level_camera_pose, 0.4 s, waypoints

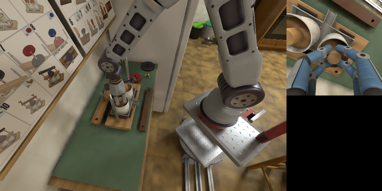R -121 551 400, 0 100 1, 34 1 -94, 5, tips 19 -11 145, 18 10 146, -18 10 145, -18 -11 146. Base. Camera 688, 0 79 61, 100 0 0
R470638350500600501534501406005t500500500i500500500m500500500r500500500 B500500500

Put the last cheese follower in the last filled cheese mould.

R470638350500600501534501406016t500493500i500508500m500508500r500493500
